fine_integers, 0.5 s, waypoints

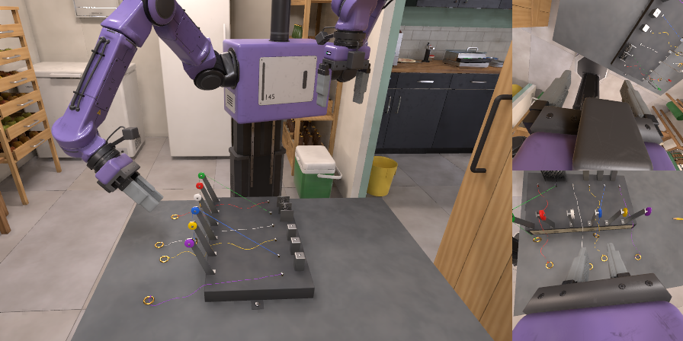R 424 -465 984, 38 62 -69, 92 -29 24, 34. L 424 -4 1181, 0 0 -100, 0 -100 0, 94. Base. Camera 1078 -482 1376, -83 33 -45, 36 93 2
42400,-46470,98417,-20657,-16841,-10818,3444,42358,-398,118088,-31414,-1,6,9400,0,0,0

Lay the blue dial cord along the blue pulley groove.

41824,-47321,99564,-20611,-16832,-10792,3445,42400,-313,118028,-31419,-1,3,9400,47,4,4
